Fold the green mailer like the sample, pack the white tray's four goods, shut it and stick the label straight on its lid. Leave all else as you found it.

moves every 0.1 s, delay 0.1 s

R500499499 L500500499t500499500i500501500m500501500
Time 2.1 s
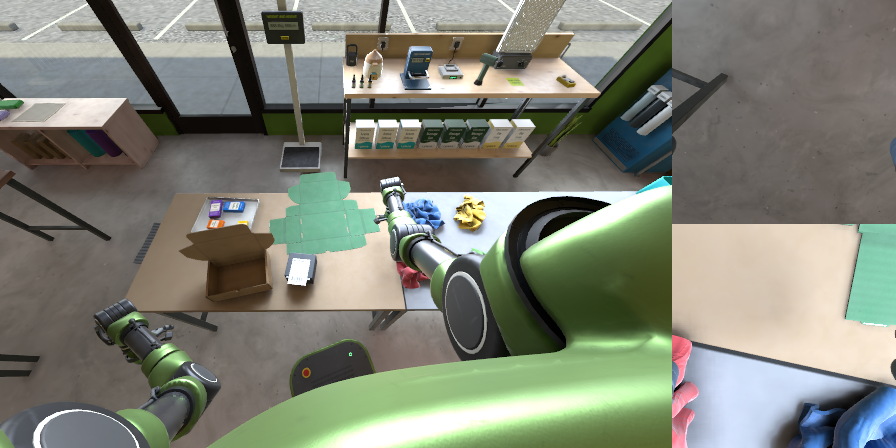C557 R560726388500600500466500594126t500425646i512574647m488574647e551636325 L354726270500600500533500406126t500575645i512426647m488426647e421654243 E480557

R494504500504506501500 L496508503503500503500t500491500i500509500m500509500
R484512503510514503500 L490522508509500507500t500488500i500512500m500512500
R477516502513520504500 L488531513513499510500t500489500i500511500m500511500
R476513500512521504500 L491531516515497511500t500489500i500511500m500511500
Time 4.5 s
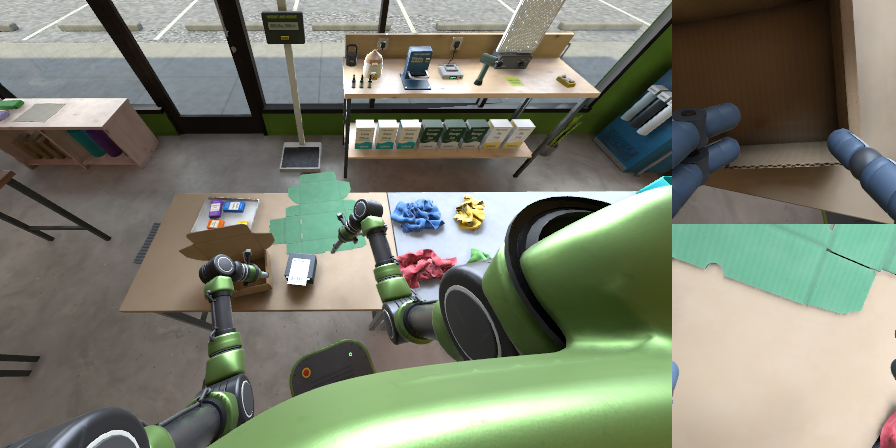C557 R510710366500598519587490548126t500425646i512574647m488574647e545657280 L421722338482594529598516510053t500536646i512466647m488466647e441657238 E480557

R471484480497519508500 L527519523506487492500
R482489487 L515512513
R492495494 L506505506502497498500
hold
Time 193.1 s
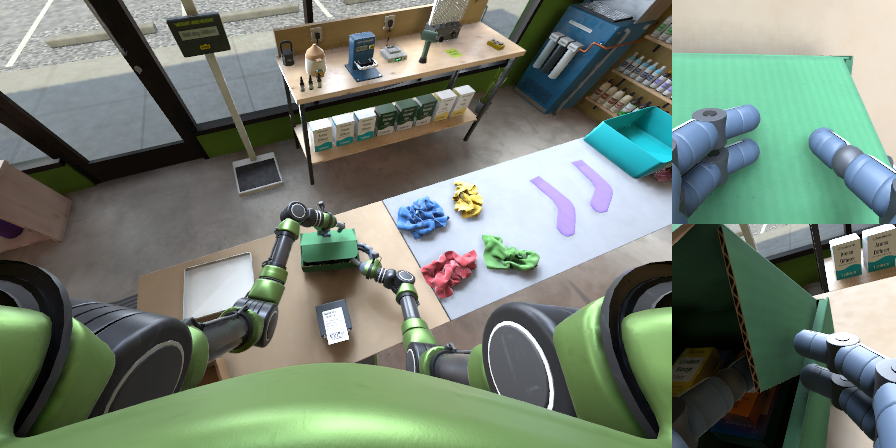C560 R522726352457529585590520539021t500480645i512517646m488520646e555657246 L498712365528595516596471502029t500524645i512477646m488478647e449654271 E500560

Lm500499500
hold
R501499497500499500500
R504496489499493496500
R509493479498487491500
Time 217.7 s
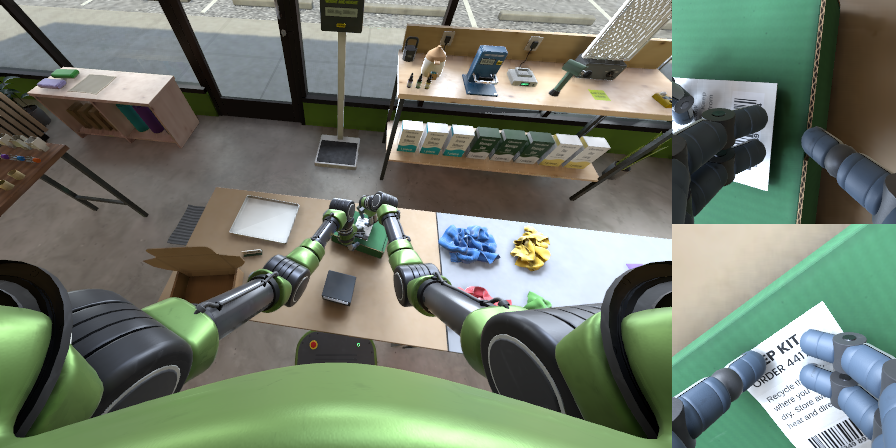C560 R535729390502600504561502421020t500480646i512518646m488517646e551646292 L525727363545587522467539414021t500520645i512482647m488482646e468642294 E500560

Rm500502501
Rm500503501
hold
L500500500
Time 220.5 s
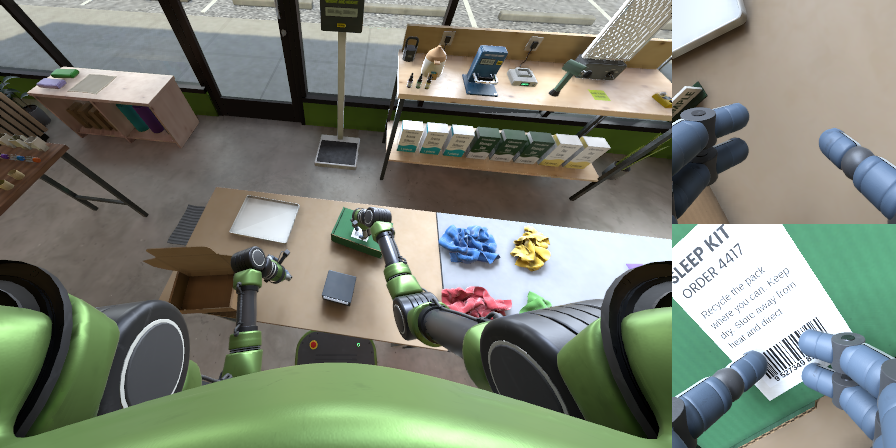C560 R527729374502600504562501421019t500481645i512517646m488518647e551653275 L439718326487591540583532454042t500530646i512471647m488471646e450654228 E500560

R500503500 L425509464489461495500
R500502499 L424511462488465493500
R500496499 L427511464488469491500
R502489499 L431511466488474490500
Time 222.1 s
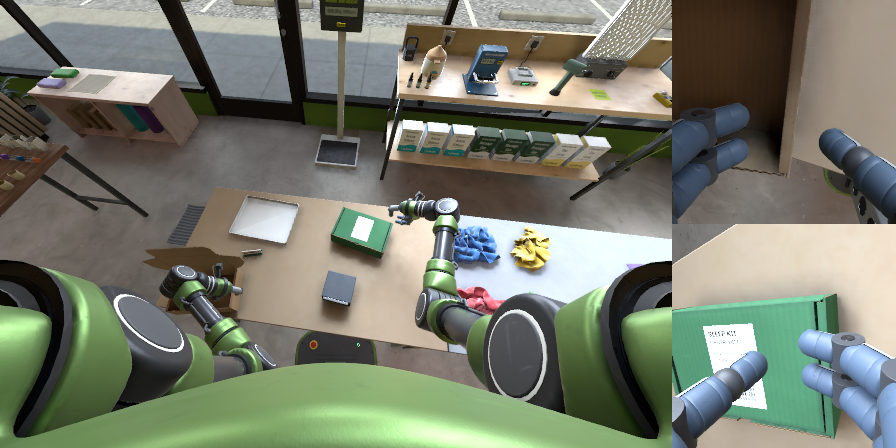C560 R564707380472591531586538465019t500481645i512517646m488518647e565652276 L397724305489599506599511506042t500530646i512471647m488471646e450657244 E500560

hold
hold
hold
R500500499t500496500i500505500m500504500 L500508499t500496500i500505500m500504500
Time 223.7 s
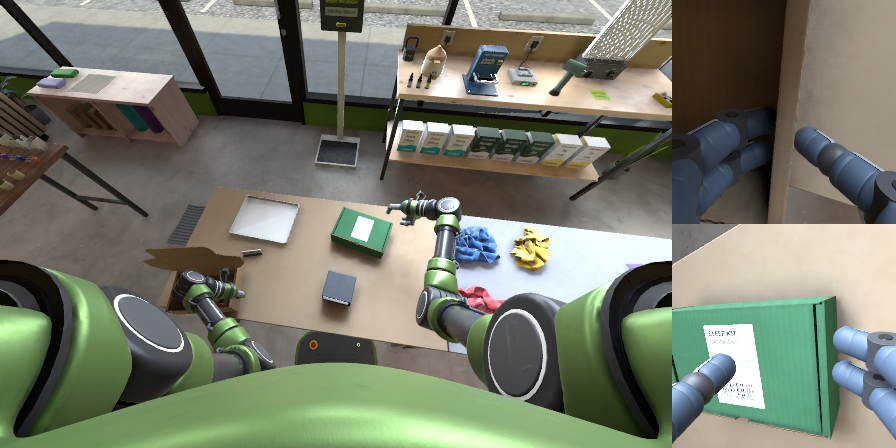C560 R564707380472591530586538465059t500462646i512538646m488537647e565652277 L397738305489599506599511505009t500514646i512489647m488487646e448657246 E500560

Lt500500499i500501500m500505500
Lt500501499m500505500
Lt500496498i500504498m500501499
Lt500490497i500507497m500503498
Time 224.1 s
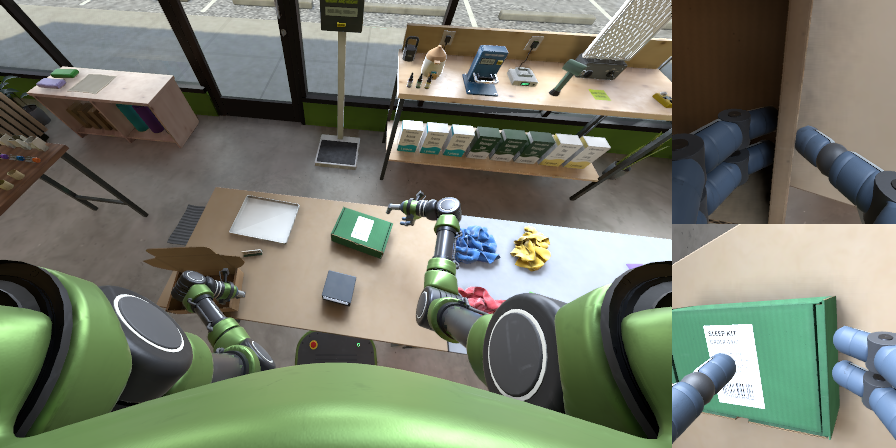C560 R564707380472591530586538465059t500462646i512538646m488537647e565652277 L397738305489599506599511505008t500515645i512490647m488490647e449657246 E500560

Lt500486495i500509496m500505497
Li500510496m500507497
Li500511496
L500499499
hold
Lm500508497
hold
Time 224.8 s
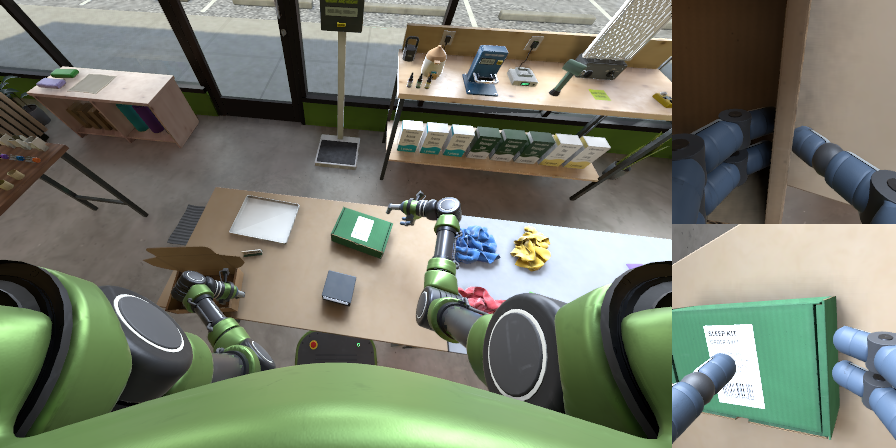C560 R564707380472591530586538465059t500462646i512538646m488537647e565652277 L397738305489599506599511505005t500512645i512490647m488490646e449657246 E500560

hold
L503499499
L508499499
L516499500
L524500501
L534499502
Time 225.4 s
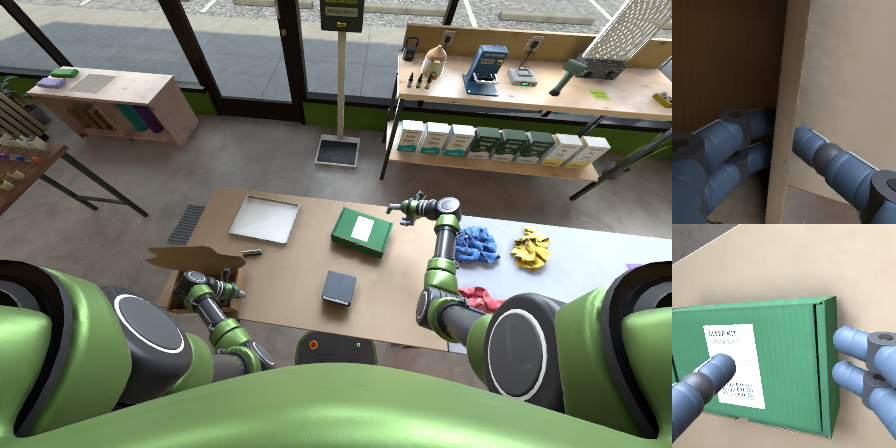C560 R564707380472591530586537465059t500462646i512538646m488537647e566652277 L400738305489599506599511505005t500512645i512490647m488490646e451657244 E500560

L542499502
L551499502
L557499503500499499500
L562500503
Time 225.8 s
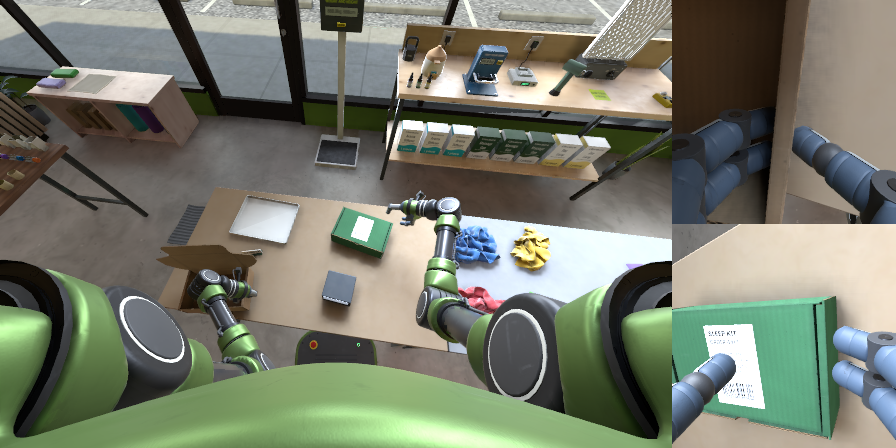C560 R564707380472591530586537465059t500462646i512538646m488537647e565652277 L413737306489599506599511505005t500512645i512490647m488490646e455655236 E500560

L566500504
L568500503
L568499503
L567499503
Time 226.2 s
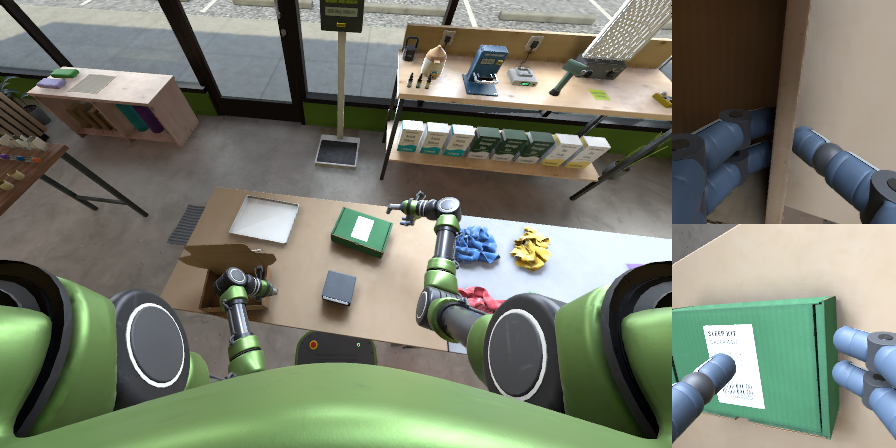C560 R564707380472591530586538465059t500462646i512538646m488537647e565652277 L431738307489599506599511506005t500512645i512490647m488490646e454654228 E500560

L564499504501500499500
L559500503
L554500503
L546500503
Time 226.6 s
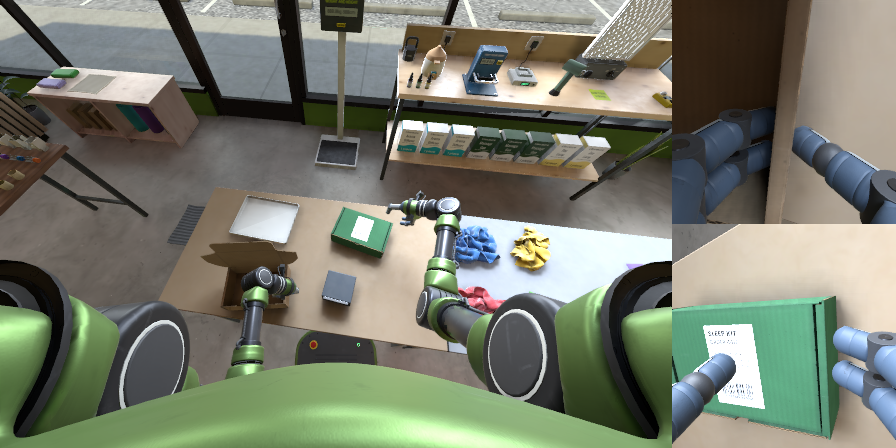C560 R564707381472591530586538465059t500462646i512538646m488537647e565652277 L454737309488599506599511506005t500512645i512490647m488490646e445653223 E500560

L539499502
L528499502
L519499500
L511499500
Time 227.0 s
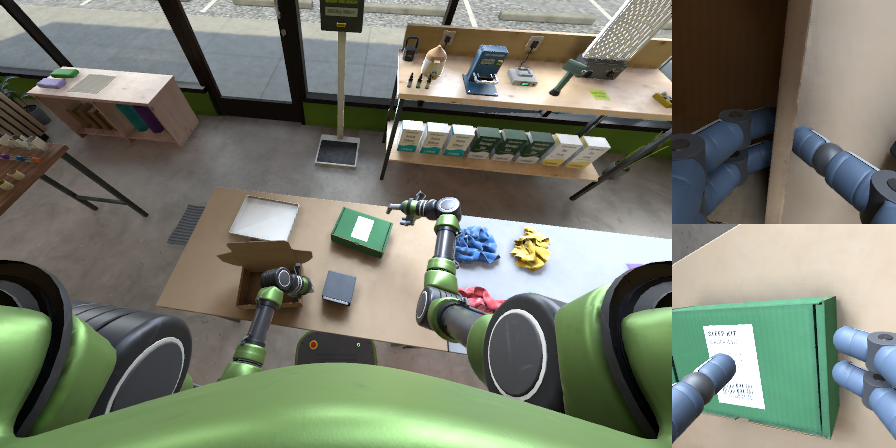C560 R564707380472591530586538465059t500462646i512538646m488537647e565652277 L466737310489599506599511506005t500512645i512490647m488490646e440653224 E500560

hold
hold
hold
hold
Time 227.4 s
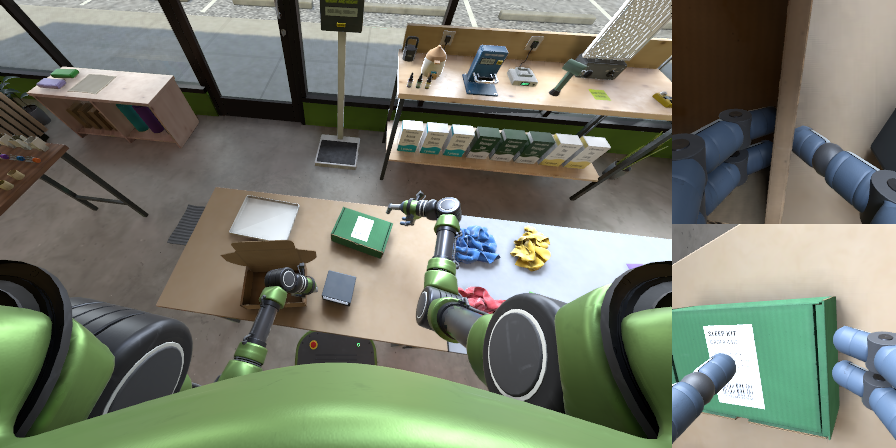C560 R564707380472591530586538465059t500462646i512538646m488537647e565652277 L468737310489599506599510506005t500512645i512490647m488490646e440653225 E500560

Lt500495498i500506498m500504498
Lt500499500i500501500m500501500
Lt500502500i500498500m500498500
L499500499t500503500i500497500m500497500
Lt500503500i500496500m500496500
Lt500508500i500491500m500492500
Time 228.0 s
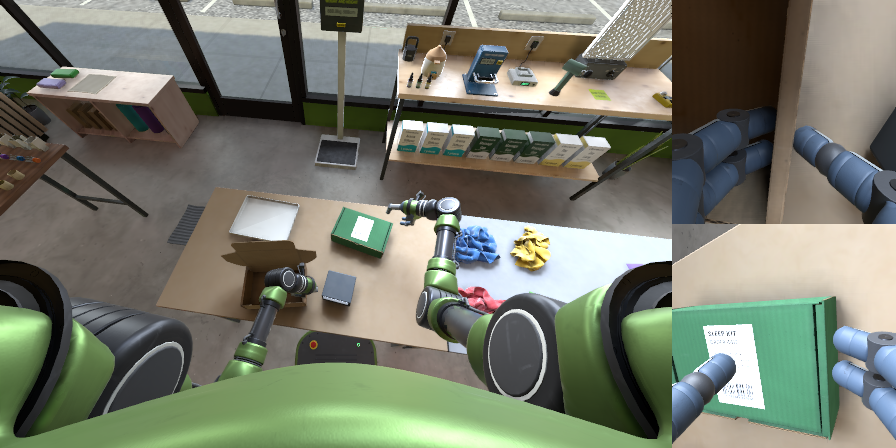C560 R564707380472591530586538465059t500462646i512538646m488537647e565652277 L468737310489599506599510506010t500515645i512488647m488488646e440653225 E500560

Lt500515500i500484499m500484500
Lt500517500i500481499m500482500
Lt500513500
hold
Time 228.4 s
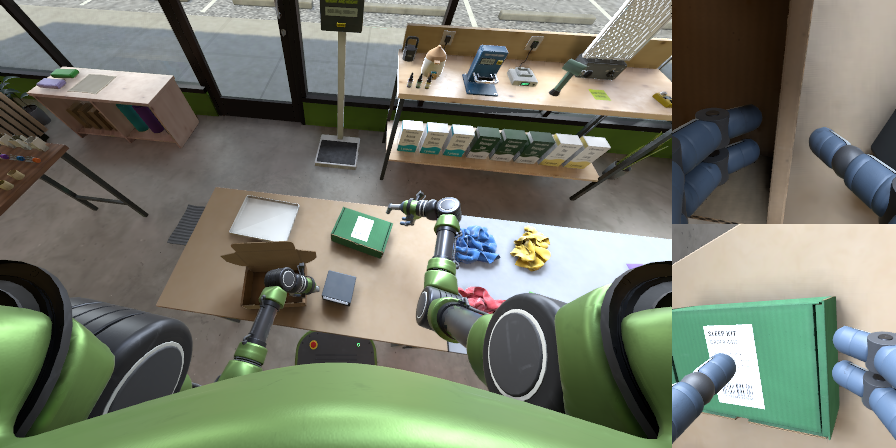C560 R564707380472591530586538465059t500462646i512538646m488537647e565652277 L468737310489599506599510506040t500530646i512472647m488472647e440653225 E500560

Li500497500
hold
L500494499
L500485499
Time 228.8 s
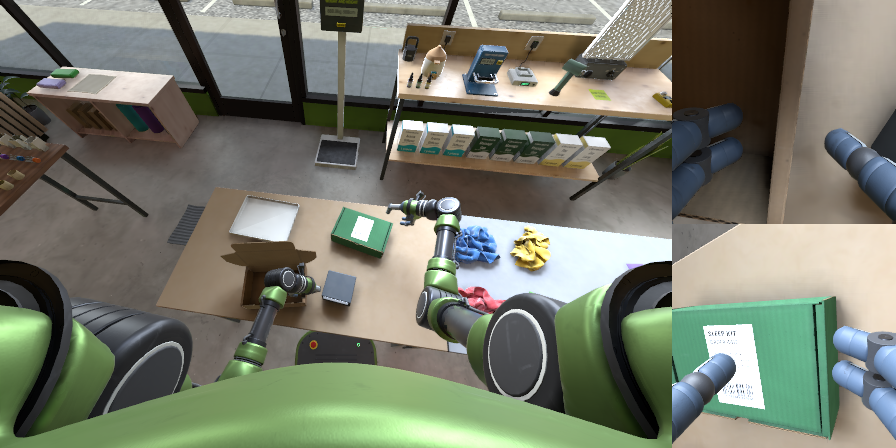C560 R564707380472591530586538465059t500462646i512538646m488537647e565652277 L468737310489599506599510506050t500534646i512467647m488467647e440653225 E500560

L502472498
L504460495
L508453492
L513451489
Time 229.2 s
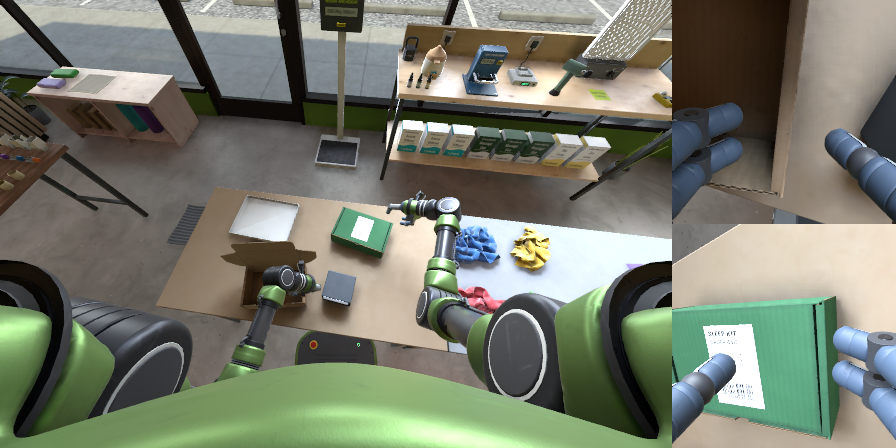C560 R564707380472591530586538465059t500462646i512538646m488537647e565652277 L469727309490599506599510506050t500534646i512467647m488467647e438653221 E500560

L516456486
L518463485
L515473487
L510484491
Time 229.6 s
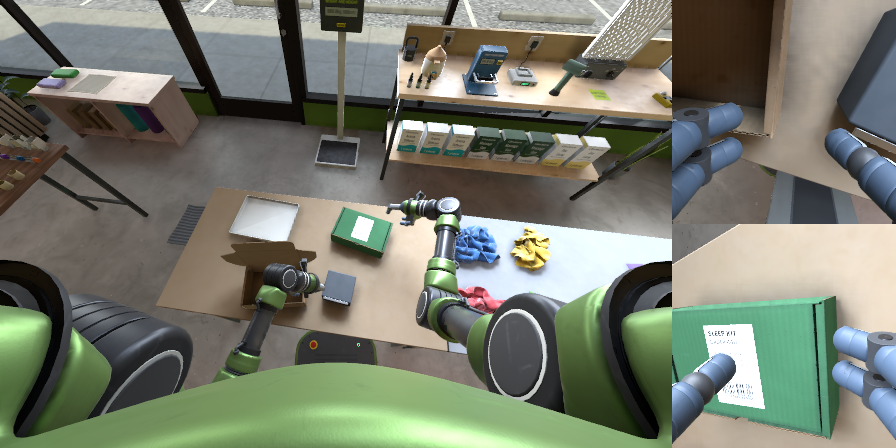C560 R564707381472591530586538465059t500462646i512538646m488537647e565652277 L474714305489599506599510506050t500534646i512467647m488467647e434651219 E500560

hold
hold
hold
L500500499
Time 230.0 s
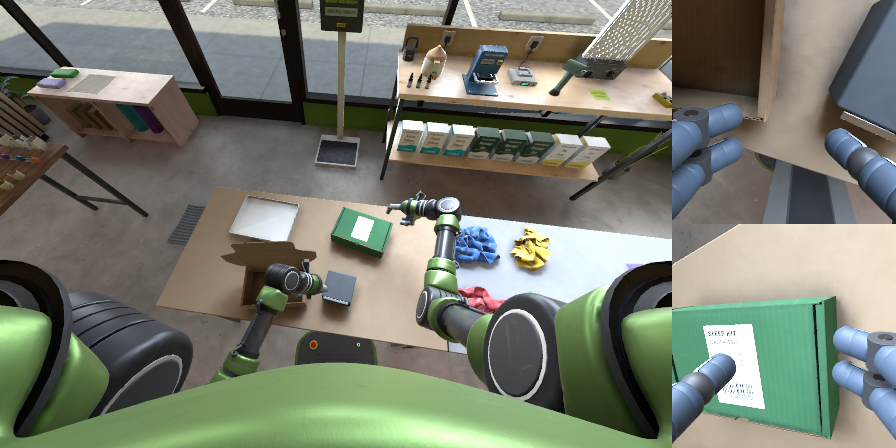C560 R564707381472591530586538465059t500462646i512538646m488537647e565652277 L476712304489599506599510506050t500534646i512467647m488467647e433651219 E500560

hold
hold
hold
hold
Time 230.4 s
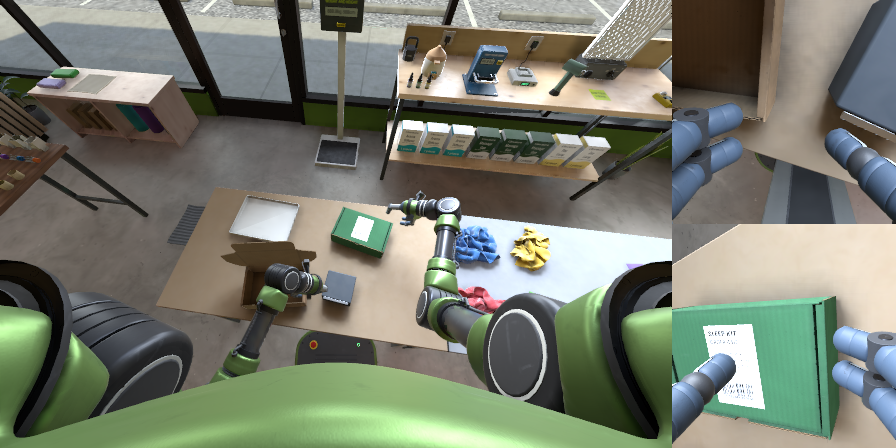C560 R564707381472591530586538465059t500462646i512538646m488537647e565652277 L476712304489599506599510506050t500534646i512467647m488467647e433651219 E500560

hold
hold
hold
hold
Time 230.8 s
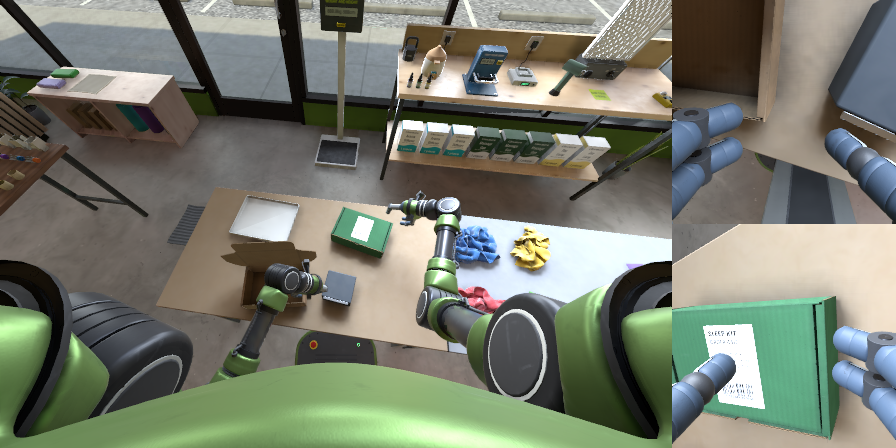C560 R564707381472591530586538465059t500462646i512538646m488537647e565652277 L476712304489599506599510506050t500534646i512467647m488467647e433651219 E500560

done
